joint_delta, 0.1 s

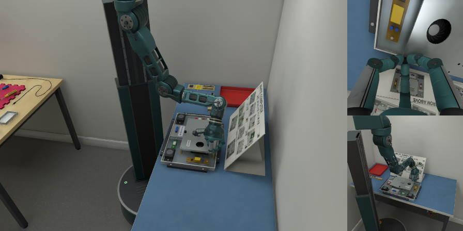R joints -50 17 71 -40 -89 -87, 386 261 70, 0 1 -100, -75 66 0, 8, tips 0 -12 152, 11 6 151, -10 6 151. Torso joints 825. Base. Camera 1258 -175 1043, -76 21 -62, 30 95 -5

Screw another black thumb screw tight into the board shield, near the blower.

R513580371553355757493t500509495i490494494m510494494 B500500500
